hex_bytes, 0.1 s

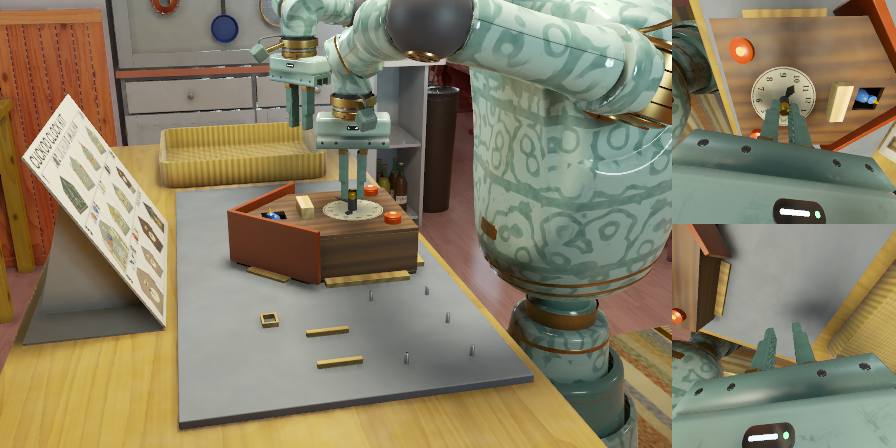R -67 301 1291, 0 100 1, -76 -1 65, 23. L 24 356 1056, -1 100 0, -100 -1 3, 13. Base. Camera 475, 0 36 93, 100 1 0

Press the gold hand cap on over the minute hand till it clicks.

800800800800800800C958037FC813809808800FEE800800800
